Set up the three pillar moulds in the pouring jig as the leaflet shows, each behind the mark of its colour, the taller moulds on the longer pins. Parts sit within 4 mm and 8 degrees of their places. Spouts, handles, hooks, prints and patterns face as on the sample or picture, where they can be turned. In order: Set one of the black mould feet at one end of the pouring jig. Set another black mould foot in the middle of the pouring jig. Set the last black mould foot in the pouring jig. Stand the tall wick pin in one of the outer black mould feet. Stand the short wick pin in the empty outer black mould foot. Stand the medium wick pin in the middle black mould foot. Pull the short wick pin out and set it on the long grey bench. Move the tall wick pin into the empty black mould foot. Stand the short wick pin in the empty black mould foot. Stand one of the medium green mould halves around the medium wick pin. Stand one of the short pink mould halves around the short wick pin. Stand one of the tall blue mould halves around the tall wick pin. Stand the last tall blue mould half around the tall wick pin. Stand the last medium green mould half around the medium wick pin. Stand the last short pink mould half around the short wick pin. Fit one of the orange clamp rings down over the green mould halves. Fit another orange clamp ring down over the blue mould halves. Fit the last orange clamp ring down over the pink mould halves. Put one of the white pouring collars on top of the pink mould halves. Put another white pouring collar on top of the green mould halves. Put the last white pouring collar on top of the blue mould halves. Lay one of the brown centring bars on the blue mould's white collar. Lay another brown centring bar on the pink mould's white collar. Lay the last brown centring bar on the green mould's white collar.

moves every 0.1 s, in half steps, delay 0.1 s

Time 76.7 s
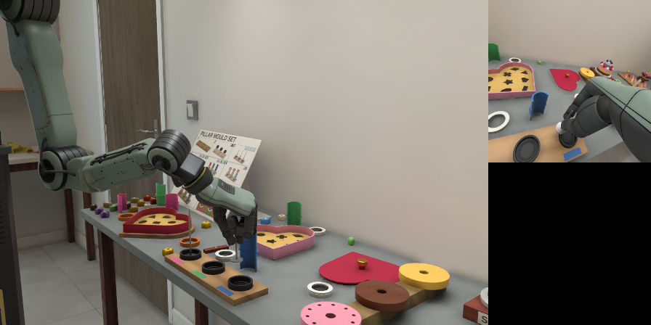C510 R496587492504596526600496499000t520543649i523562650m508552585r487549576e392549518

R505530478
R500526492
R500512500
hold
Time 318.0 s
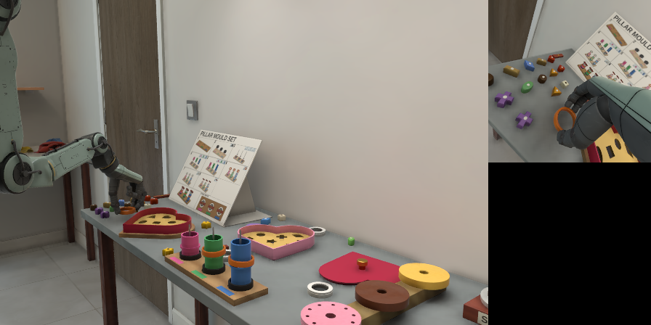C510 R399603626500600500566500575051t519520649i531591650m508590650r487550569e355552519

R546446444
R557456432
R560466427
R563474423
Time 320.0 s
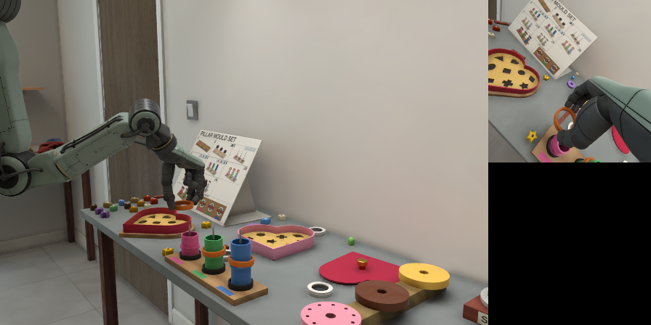C510 R460577539500600501566499576051t519520649i531591650m508590650r487551568e363552517

R522546456
R513554476
R504546491
R500528498
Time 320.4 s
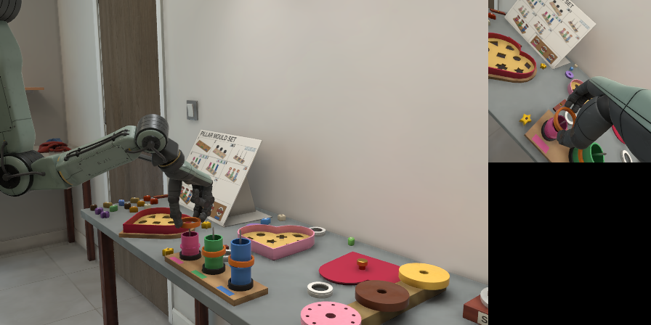C510 R464586530499600501566500576051t519520649i531591650m508590650r487551568e367552515

R500512500
hold
hold
hold
R500508502498500500500
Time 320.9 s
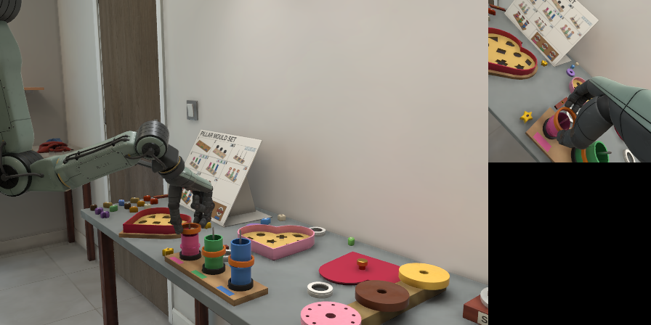C510 R464589530500600500566500575051t519520649i531591650m508590650r487551568e366552515

R500516502
R500516500
R498514500
R500508500
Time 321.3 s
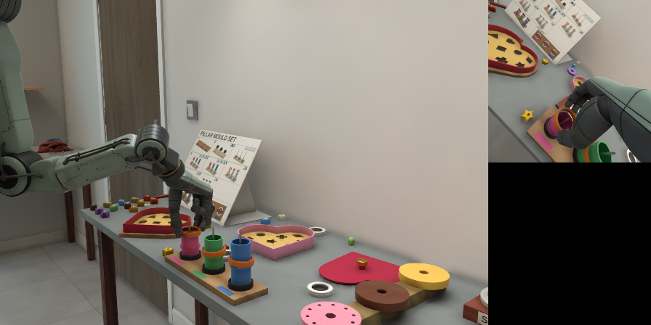C510 R464591530500600499566501575051t519520649i531591650m508590650r487551568e365552515

hold
hold
Rt501508499i500496500m500496499r500501500
Rt500503500i500499500m500499500
Rt500499500i500501500m500501500r500499500
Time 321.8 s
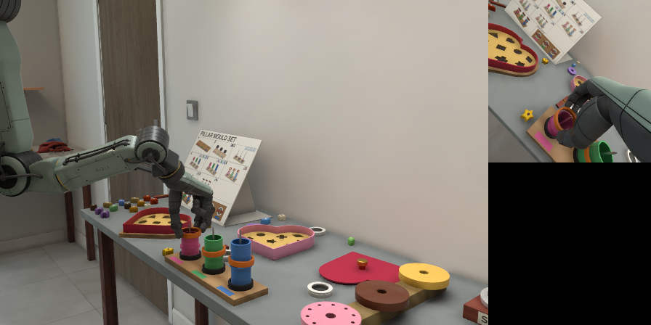C510 R464592530500600499566500575052t519520649i531591650m508590650r487551567e365552515

Rr500499500
Rt500499500i500501500m500501500
Ri500501500m500501500
Rt500497500i500503500m500503500
Rt500497500i500503500m500503500
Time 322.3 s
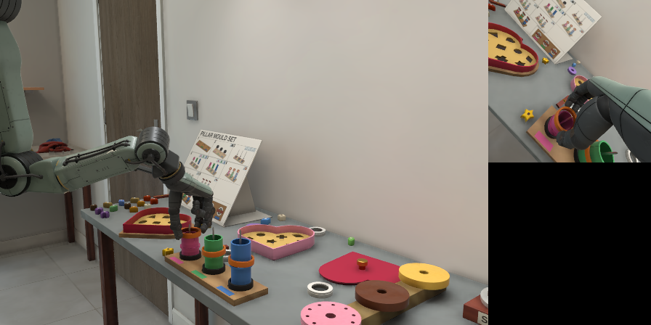C510 R464592530500600499566501575055t519518649i531592650m508592650r487550568e365552515

Rt500498500m500503500r500500501
Rr500499506
Rt501501500r500497507
Rr500498508
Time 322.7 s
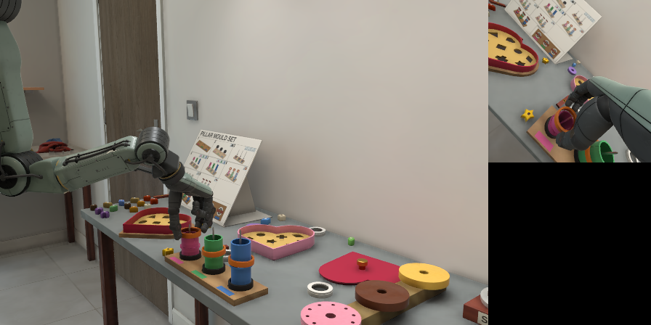C510 R464592530500600499566501575060t519516649i531595650m508595650r487549571e365552515

Rr500500506
Rr500501505
hold
hold
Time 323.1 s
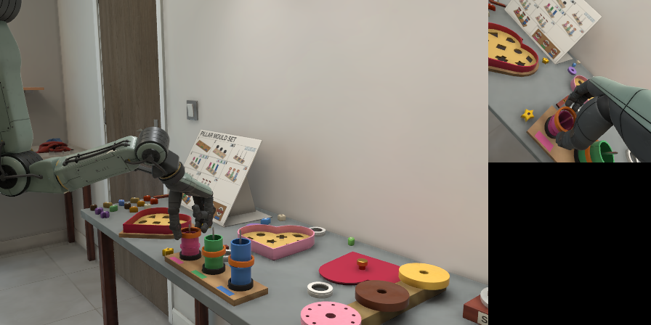C510 R464592530500600499566501575060t520516649i531595650m508595650r487549579e365552515

R500492500502500498500
R500484500506500499500
R500482500509500498500
R500484498509500498500
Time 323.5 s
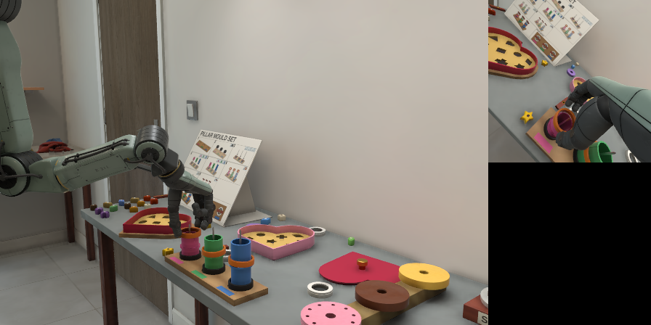C510 R464590530500600503566498575060t520516649i531595650m508595650r487549579e365552515

R500490498506500499500
hold
hold
R498500500t500502500i500498500m500498500
R496500499502498500500t500505500i500495500m500495500
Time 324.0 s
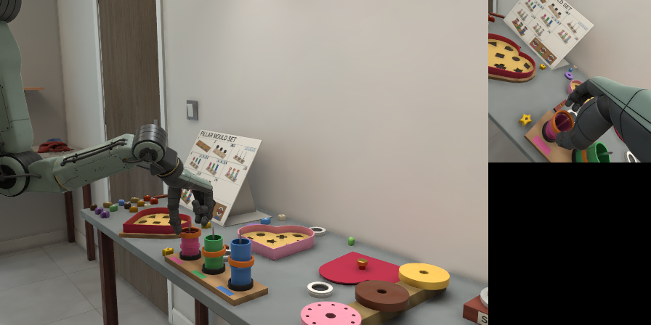C510 R464588530501600506566495575060t520516649i531595650m508595650r487549579e365552515

Rt500505500m500495500
Rt500505500i500495500m500495500
Rt500505500i500495500m500495500
hold
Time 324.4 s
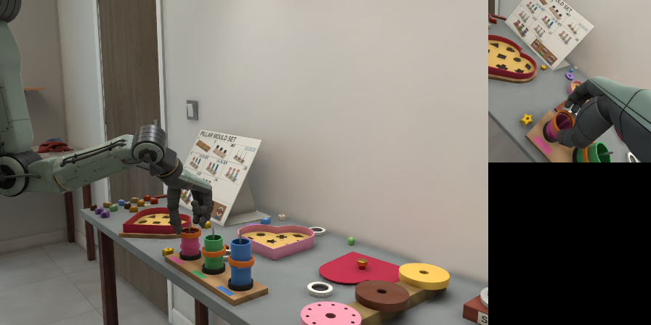C510 R464588530501600507565494576050t520521649i531590650m508590650r487549579e365552515

R500506500t500500499i499500500m500499500
R500512500t500508499i499496500m500496499r500500499
R498516500t500501500i500499500m500499500r500499500
R498518500t500503500m500498499
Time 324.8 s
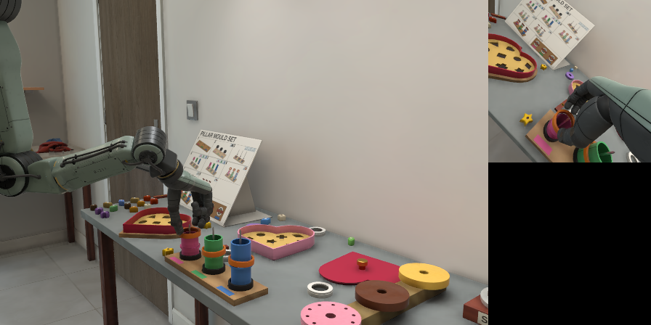C510 R464590530501600507565494576043t520524648i530587650m508587650r487549579e365552515

R498526500t500510498i500497499m500494498r500500498
R498532500t501516496i499493498m500490497r500500496
R496538499t501516497
R498540500t501513498i499496499m500491498r500500496
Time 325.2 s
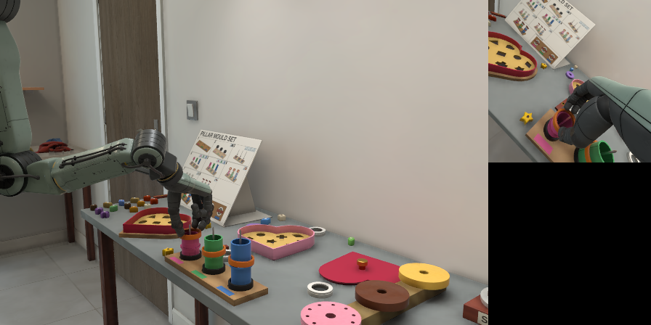C510 R464591530502600507565494576040t520527648i531584649m508588650r487548577e365552515

R496532499i499496500m500491498r500500497
R496524499t501512498i499496500m500491498r500500497
Rt501510498m500491498r500501497
Rt501507499i500498500m500493499r500501497
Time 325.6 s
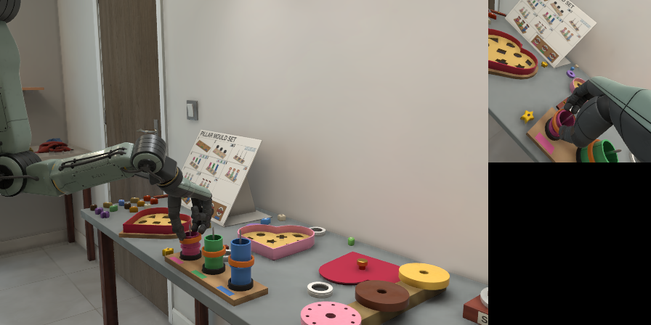C510 R464594530502600507565493576036t520530648i530583649m508587649r487548573e364552515

Rt500505499i500499499m500494499r500501497
Rt500503500i500501500m500495500r500501497
R496524499t500501500m500496500
R498530500r500502499
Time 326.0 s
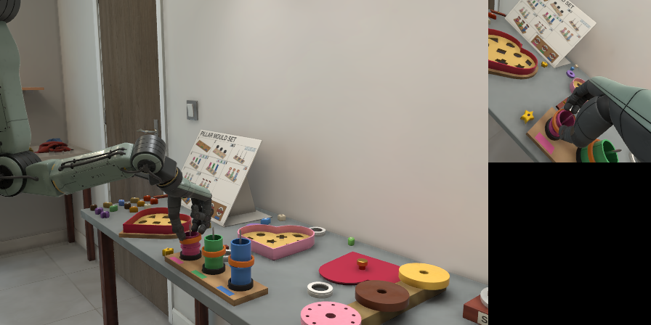C510 R464594530502600508565493576037t520529647i531583649m508587649r487550569e364552515

R498538502r500501501
R496544499t500500501r500500502
R496548499r500499503
Rr500499503
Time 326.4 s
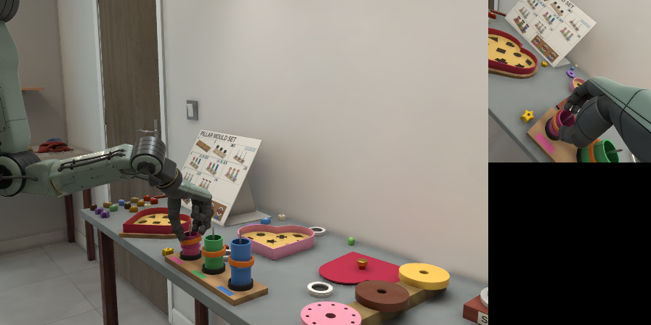C510 R464594530503600508565492576038t520528647i531583649m509587649r487551569e364552515

Rr500499503
R498530502t500503500
R498520502t500504500i499499501m499495500
R498518502t500505499m500494499
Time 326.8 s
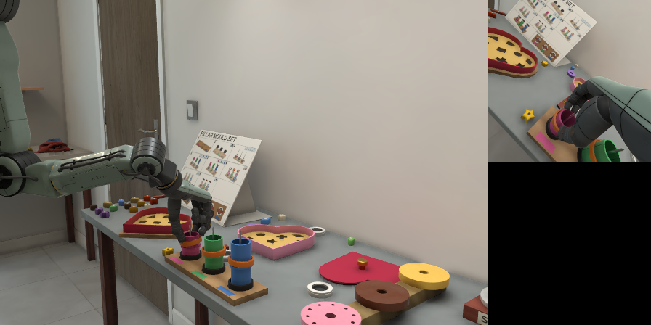C510 R464595530503600508565493576039t520528648i531584649m508587649r487549573e364552515

R498518502t500506499i499498500
Rt500508499i500497500m500494499r500500499
Rt500509499m500493499r500501498
R498516502t501510498
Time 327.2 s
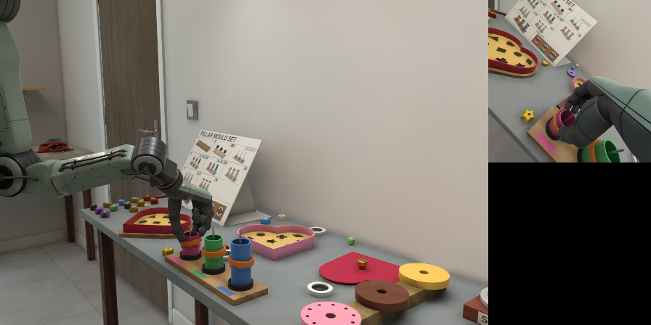C510 R464595530502600507565493576039t520527648i530584649m508587649r487549573e364552515

R498508500t501511498i499496499m500492498r500501498
R498502500r500501497
R498500500t500509499
Rt500508499i500497499m500493498
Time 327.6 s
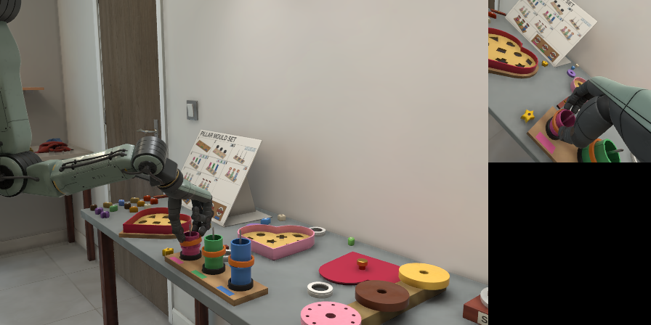C510 R464595530501600507565493576039t520528648i531584649m508587650r487551570e364552515

Rr500501499
Rt500499501i500502501m500499500r500498508
Ri500503501
Rr500499508
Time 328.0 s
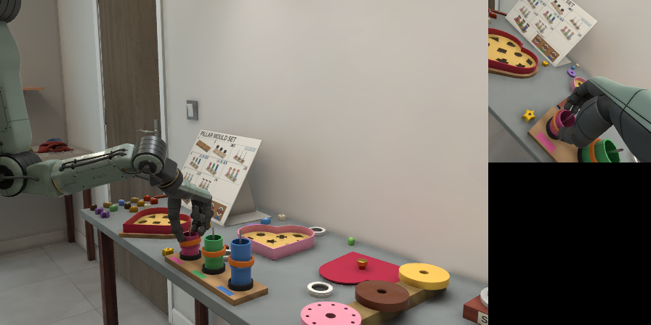C510 R464595530501600507565494576040t520527648i531584649m508587650r487551570e364552515

Rt499496500i500505500m500503500r500499505
Rt499495500m500504500
Rt499494500m500505500
Rt500498500m500503500r500500501
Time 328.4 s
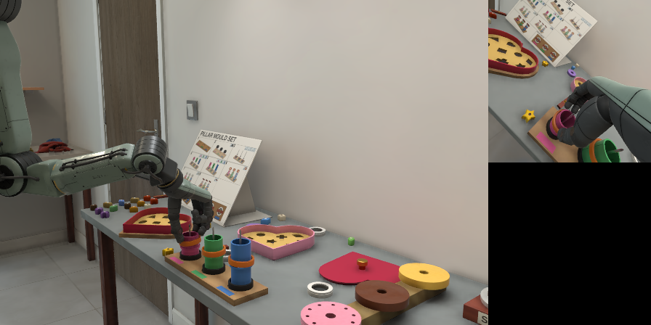C510 R464595530501600507565494576047t519523649i531589650m508589650r487549579e364552515

Rm500501500
Rt501501500m500499500
hold
Rt500501500
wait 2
R500492500
R500484500
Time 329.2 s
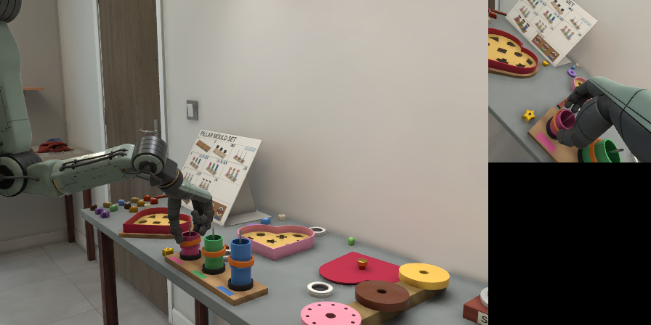C510 R464595530501600507565494576050t519522649i531590650m508591650r487549580e364552515

hold
R500498500
hold
hold
R500504502498502500500t500504500i500496500m500497500
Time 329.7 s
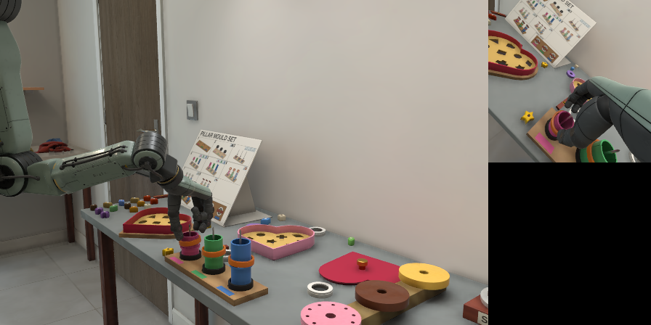C510 R464593530501600507565494576050t519522649i531590650m508591650r487549580e364552515

R502508502t500505500i500495500m500495500
R500512500t500501500i500499500m500499500
R500514500t501509498i500496499m500496499r500500499
R500516500t500501500i500499500m500499500r500499500
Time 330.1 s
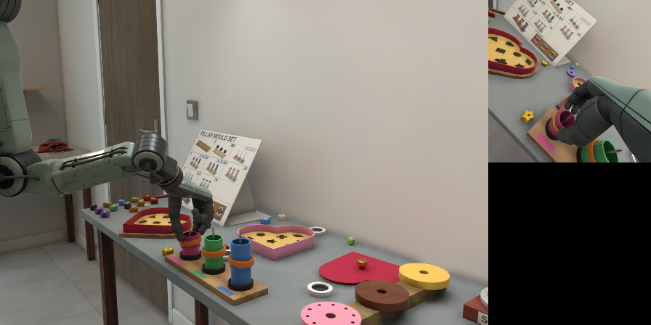C510 R464594530501600506566495575043t519525649i531587650m508587650r487549580e364552515

R498520500500500502500t500506499i500496500m500497500r500500499
R496526497r500500498
R496532497r500501497
R496536497
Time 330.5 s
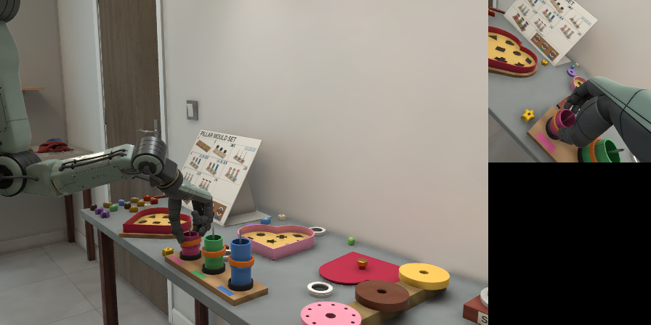C510 R464595530502600507566494575041t520526648i531585650m508587649r487548579e364552515

R496542497r500500498
hold
R496534499r500500499
R498522502
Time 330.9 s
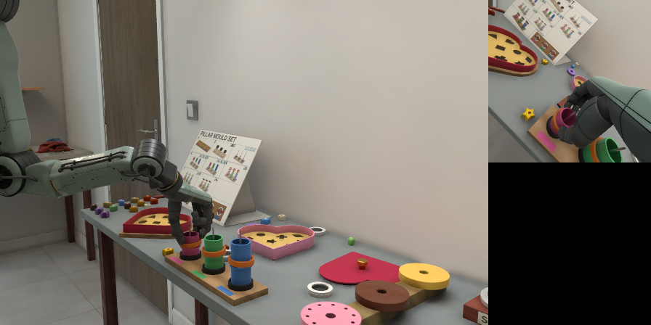C510 R464596529502600507566494575041t520527648i531586650m508588649r487549576e364552515

R499508504
R500506502
Rt500506499
hold
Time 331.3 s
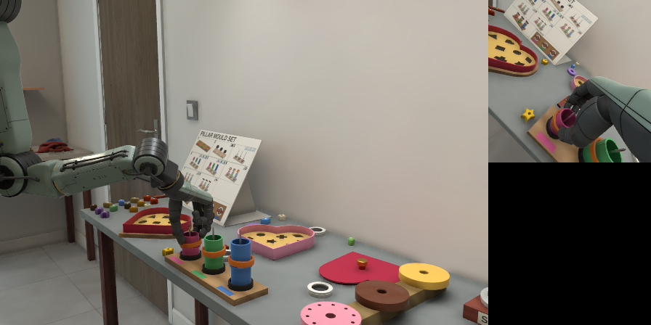C510 R465596530501600506566495575041t520526648i531585650m508587649r487549575e364552515

Rr500500499
Rt500505500
R498502500t500501500i500499500m500499500r500500499
R498498500t500499500i500501500m500501500r500500501
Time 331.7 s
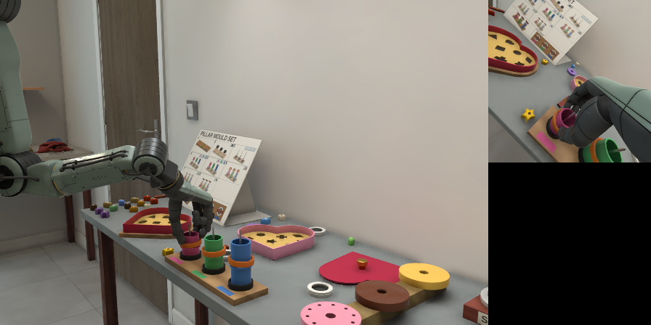C510 R464596530501600506566494575041t520527648i531585650m508587650r487549575e364552515

Rr500500501
Rt500499500i500501500m500501500
Rt500499500i500502500m500502500
Rt500497500i500504500m500503500
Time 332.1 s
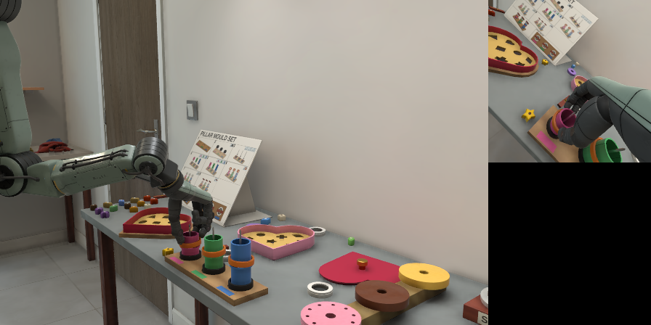C510 R464596530501600506566495575043t519525648i531586650m508588650r487549575e364552515

hold
Ri500503500m500501500r500500501
Rr500500503
Rt500499500
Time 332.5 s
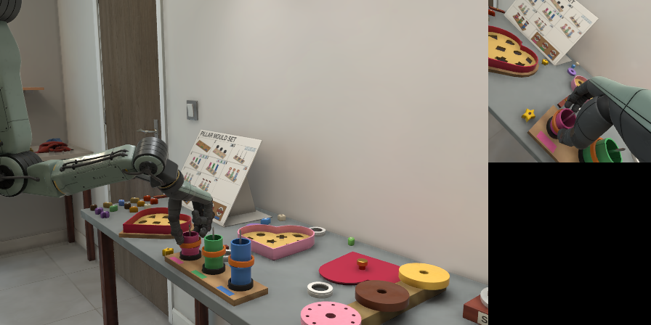C510 R464596530501600506566495575049t519523648i531590650m508591650r487549576e364552515

Rr500500503
hold
hold
R500496500t500503500i499496500m500497500
R500494502502500498500i499497500m500499500
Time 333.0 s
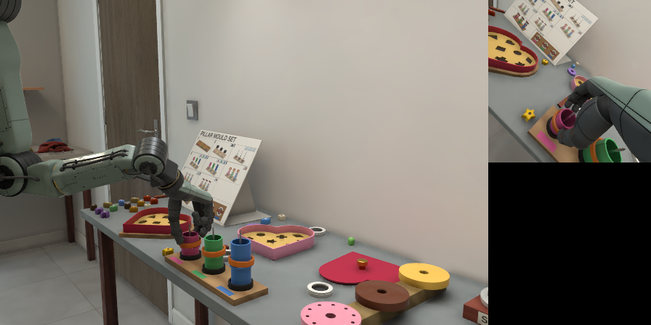C510 R464596530501600506566495575050t519522648i531591650m508591650r487549579e364552515

R500500502t501513499i499493499m500494499r500500498
R500512500t500501500i500497500m500498500r500499500
R500516498t500503500i500497500m500498500
R498520498t501511498i500493499m500494499r500500498
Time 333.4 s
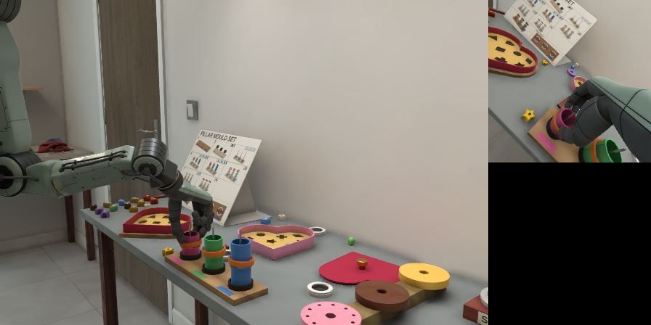C510 R464596530501600507566494575041t520527648i531586650m508587649r487548579e364552515

R498526498t501514497r500500496
R496534497t501511498
R496540497t500511498r500500497
R496546499t500511498r500500497
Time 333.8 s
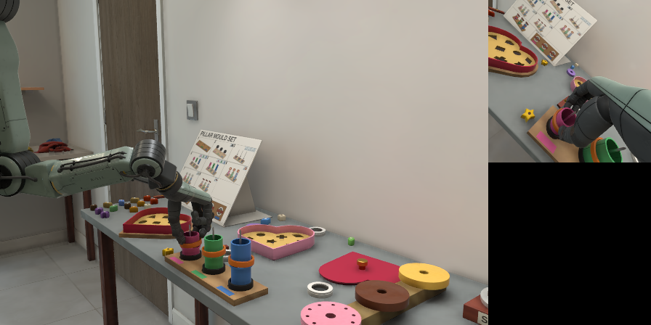C510 R464596530503600508566492575039t520529648i531586650m509588649r487548575e363552515

R496546499t500511498m499493498r500500497
R496542499t500509499r500501497
R500526502t500504500i499496499m499496499
R501510504t500501501i499497500m500497500r500502499
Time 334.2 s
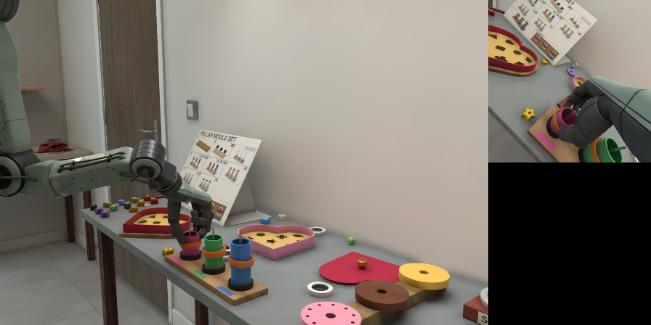C510 R464596529502600507566493575039t520529647i531586650m508588649r487549572e364552515

R500506502r500501501
Rt500504500i499497500r500500502
Rt500506499m500497499
Rt500508499i499495499m500495499
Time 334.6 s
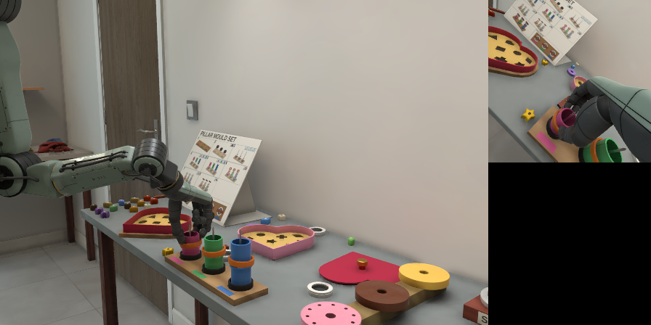C510 R464596530501600507566494575039t520528648i531585650m508588650r487550572e364552515

R500506500t500506499i500496499m500496499
R500502500t500502500i500499500m500499500
R500498500t500499500i500501500m500501500
hold
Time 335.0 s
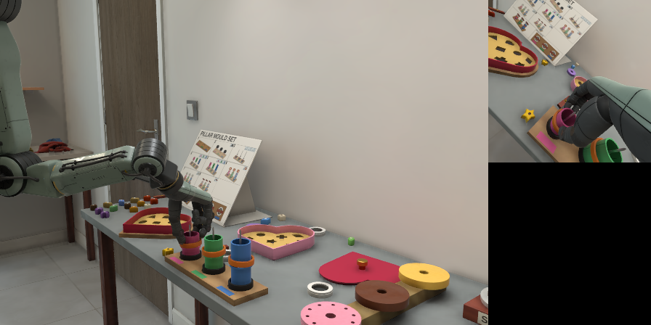C510 R464596530501600507566494575040t520528648i531586650m508588650r487550573e364552515

Rt500499500i500501500m500502500
Rt500499500i500501500
Rt500497500i500503500m500503500
Rm500501500
Ri500503500r500500501
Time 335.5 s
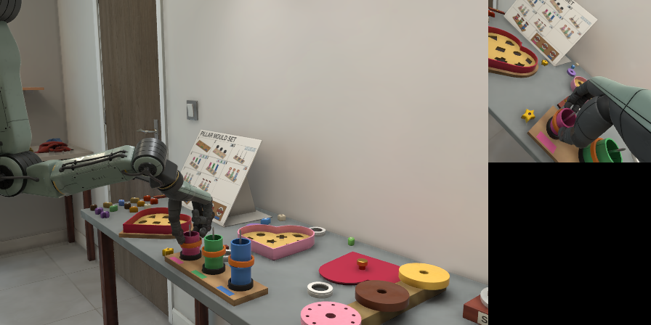C510 R464596530501600507566494575044t519526648i531588650m508590650r487550573e364552515

Rt500498500r500499504
Rr500499505
Rt500498501r500499505
hold
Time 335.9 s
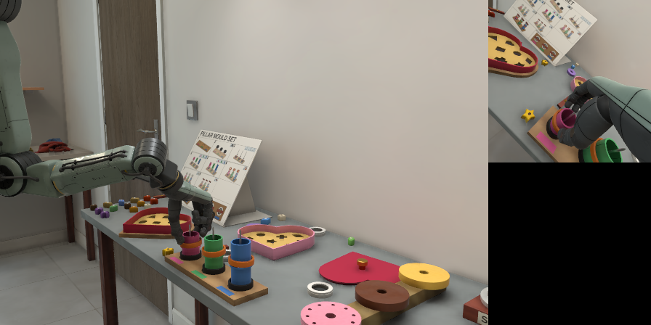C510 R464596530501600507566494575048t519523648i531590650m508590650r487549576e364552515

hold
R500480500t500497500i500503500m500503500r500500501
R500462502500502500500t500494500i500506500m500506500
R502456509498512500500m500506500
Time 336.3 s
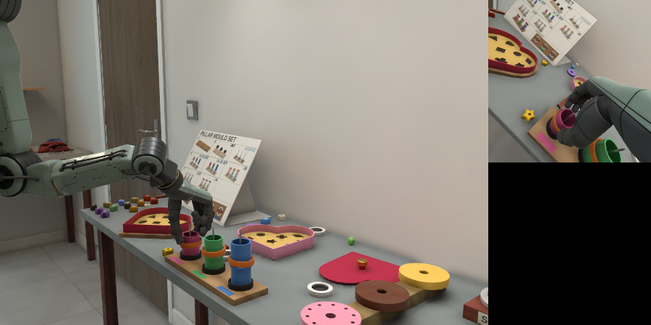C510 R464594530501600507566494575050t519522649i531591650m508591650r487548579e364552515

R505458515498524502500
R506456520498532502500
R508456520498534502500
R510460522500534500500
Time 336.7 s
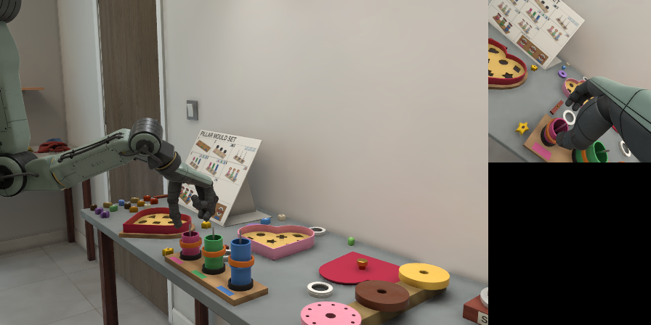C510 R465584533502600505577495563061t519516649i531596650m508597650r487548580e362552516

R516468522500534500500
R527486516498534502500
R536506512498534502500
R538522506498534500500
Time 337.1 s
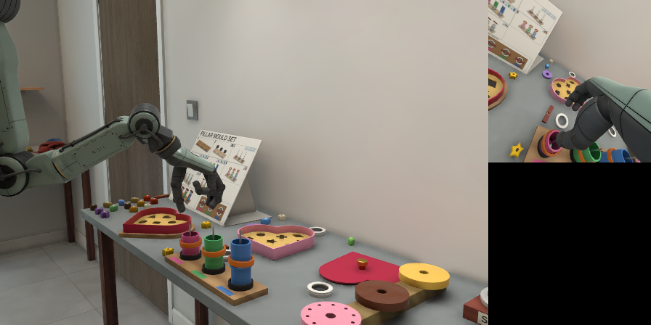C510 R469578537502600504591497541061t519516649i531596650m508597650r487548580e362552517

R537530500498534500500
R534536495500534500500
R530538494500534500500
R530538494498536502500
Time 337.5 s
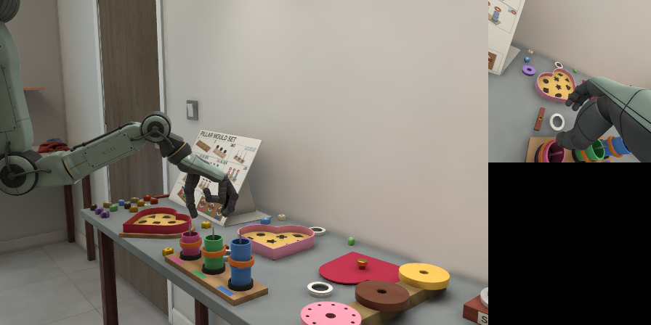C510 R477584537502600502599498515061t519516649i531596650m508597650r487548580e365552518

R531538496498536502500
R529540496498536502500
R524542495498534502500
R517542497500532500500
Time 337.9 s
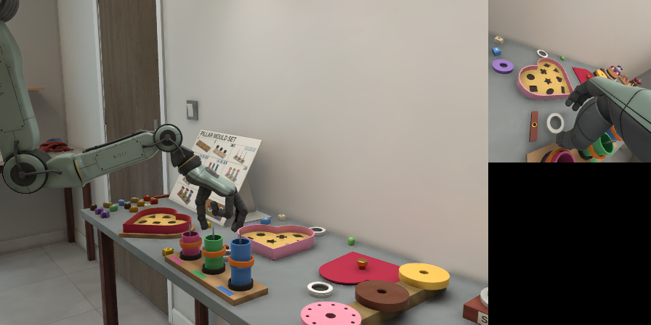C510 R484592536500600501599500487061t519516649i531596650m508597650r487548580e370551520

R511540498500530500500
R506534499500520500500
R502526498500510500500
R500516500
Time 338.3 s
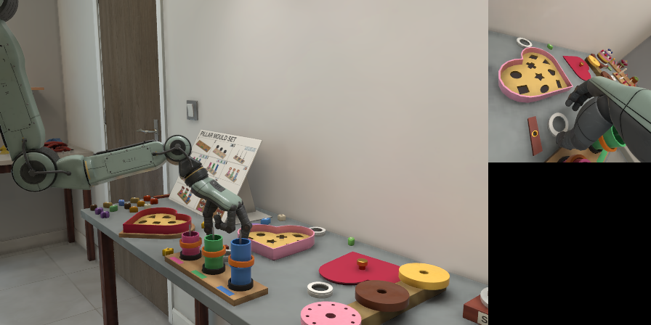C510 R487601536500600501594501466061t519516649i531596650m508597650r487548580e374551521

hold
R498500500
hold
R500502500
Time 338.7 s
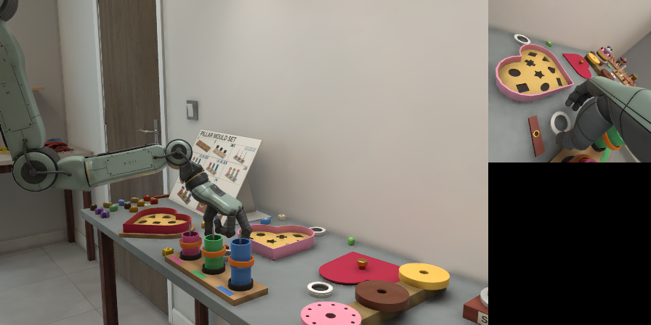C510 R487603536500600501594501465061t519516649i531596650m508597650r487548580e374551521

R500516502498502500500
R500530502
R500532502
R500524500
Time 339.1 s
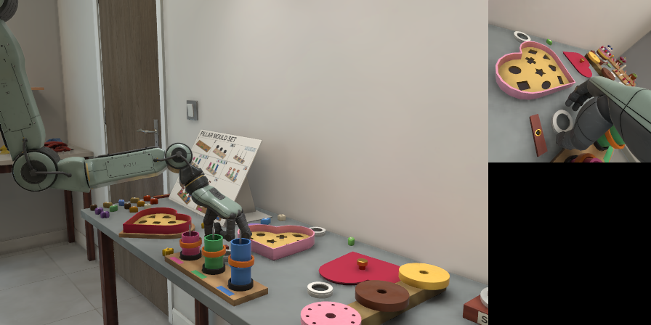C510 R487607536500600500593500464061t519516649i531596650m508597650r487548580e374551522

R500514500
hold
hold
hold
